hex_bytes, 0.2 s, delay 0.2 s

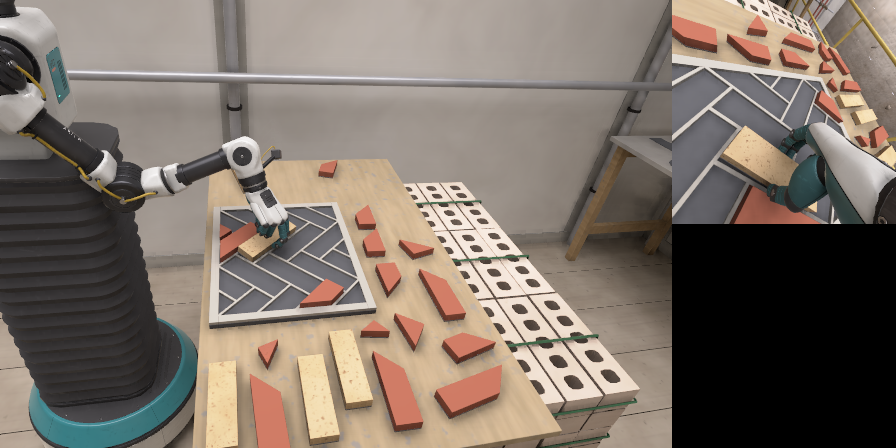R -117 675 909, -16 98 10, 80 19 -56, 43, tips 16 16 124, 24 74 125, 6 75 126, -10 43 56, -22 41 51. Base. Camera 1616, 5 57 82, 100 -8 0

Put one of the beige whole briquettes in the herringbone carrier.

801800808800800800B3D7F179282D805837817801831811800800800800800800800800800
